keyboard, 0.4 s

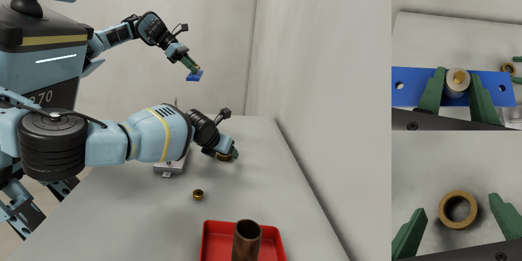R 95 369 642, 43 68 59, 81 1 -59, 78. L 0 146 897, 73 65 -22, -29 1 -96, 29. Base. Camera 1251, 0 42 91, 100 -1 0

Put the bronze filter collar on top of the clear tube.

R> d3 f9 w6 L> x28
